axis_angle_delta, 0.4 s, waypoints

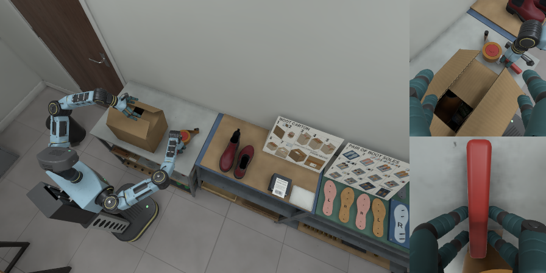R 595 -214 33, 0 0 -100, -10 99 0, 19, tips 19 -17 132, 19 19 131, -19 18 131, -19 -18 131. L 547 37 389, 49 -39 -78, -61 -79 1, 110, tips 19 64 131, 19 -63 131, -19 -63 131, -19 63 131. Base. Camera 216 -748 1482, 36 27 -89, 60 -80 0

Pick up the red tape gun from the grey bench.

right position: 0.0 0.0 0.0; gripper: 0.0; thumb: 0.0 3.3 -2.1; index: 0.0 -4.7 -3.4; middle: 0.0 -4.4 -3.3; ring: 0.0 4.4 -3.4
left position: 0.0 0.0 0.0; gripper: 11.1; index: 0.0 0.0 0.0; middle: 0.0 0.0 0.0; ring: 0.0 0.0 0.0
base: 0.0 0.0 0.0
